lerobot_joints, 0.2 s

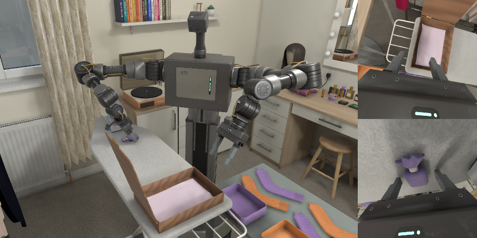R joints 96 71 -123 138 -64 4 -168, 237 -348 899, -31 26 -91, -65 -76 0, 85. L joints 114 43 -111 106 -49 2 116, 620 209 1109, 44 -37 -82, -64 -76 0, 65. Torso joints 769. Base. Camera 1491 307 1680, -86 -25 -43, -28 96 0
{"right_j1.pos": 95.6, "right_j2.pos": 71.4, "right_j3.pos": -123.3, "right_j4.pos": 137.5, "right_j5.pos": -63.9, "right_j6.pos": 4.4, "right_j7.pos": -167.7, "right_grip.pos": 78, "left_j1.pos": 114.2, "left_j2.pos": 42.6, "left_j3.pos": -110.5, "left_j4.pos": 105.5, "left_j5.pos": -49.3, "left_j6.pos": 1.6, "left_j7.pos": 115.9, "left_grip.pos": 59, "t1.pos": 768.8, "forward.pos": 0.0, "left.pos": 0.0, "turn_left.pos": 0.0}

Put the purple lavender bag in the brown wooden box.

{"right_j1.pos": 95.6, "right_j2.pos": 71.5, "right_j3.pos": -123.3, "right_j4.pos": 137.7, "right_j5.pos": -64.0, "right_j6.pos": 4.4, "right_j7.pos": -167.7, "right_grip.pos": 75, "left_j1.pos": 114.2, "left_j2.pos": 42.6, "left_j3.pos": -110.5, "left_j4.pos": 105.5, "left_j5.pos": -49.3, "left_j6.pos": 1.6, "left_j7.pos": 115.9, "left_grip.pos": 59, "t1.pos": 768.8, "forward.pos": 0.0, "left.pos": 0.0, "turn_left.pos": 0.0}
